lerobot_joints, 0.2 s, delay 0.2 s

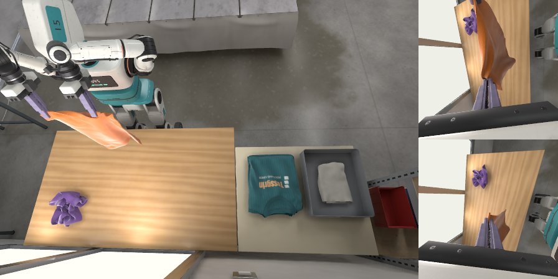R joints 159 16 -111 74 -44 95 144, 420 -71 563, 37 5 -93, -93 2 -37, 3. L joints 153 27 -101 80 -56 104 -36, 420 140 562, 38 0 -92, -92 0 -38, 4. Torso joints 378. Base. Camera 844 684 1316, -36 -8 -93, 0 100 -8
{"right_j1.pos": 158.7, "right_j2.pos": 16.0, "right_j3.pos": -111.3, "right_j4.pos": 74.3, "right_j5.pos": -44.2, "right_j6.pos": 95.4, "right_j7.pos": 144.1, "right_grip.pos": 2, "left_j1.pos": 152.7, "left_j2.pos": 26.9, "left_j3.pos": -100.8, "left_j4.pos": 80.0, "left_j5.pos": -55.9, "left_j6.pos": 103.8, "left_j7.pos": -35.8, "left_grip.pos": 3, "t1.pos": 378.3, "forward.pos": 0.0, "left.pos": 0.0, "turn_left.pos": 0.0}

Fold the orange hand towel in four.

{"right_j1.pos": 153.2, "right_j2.pos": 14.7, "right_j3.pos": -113.6, "right_j4.pos": 71.5, "right_j5.pos": -49.6, "right_j6.pos": 89.6, "right_j7.pos": 140.9, "right_grip.pos": 0, "left_j1.pos": 148.1, "left_j2.pos": 25.1, "left_j3.pos": -104.0, "left_j4.pos": 76.9, "left_j5.pos": -61.5, "left_j6.pos": 97.6, "left_j7.pos": -39.8, "left_grip.pos": 0, "t1.pos": 378.6, "forward.pos": 0.0, "left.pos": 0.0, "turn_left.pos": 0.0}
